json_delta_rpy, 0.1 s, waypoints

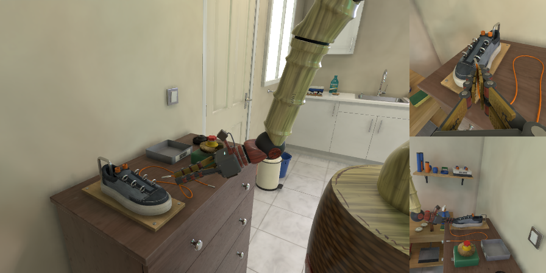R 535 -178 95, 90 16 -41, 17 -99 0, 3. Base. Camera 354 389 440, 18 -92 -33, -98 -20 1

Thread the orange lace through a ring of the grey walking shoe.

{"arm": {"position": {"x": -0.5, "y": -0.3, "z": 0.2}, "rotation": {"roll": 0.0, "pitch": 0.3, "yaw": 0.0}, "grip": 0.05}, "base": {"forward": -0.3, "left": 1.0, "turn_left": 0.0}}
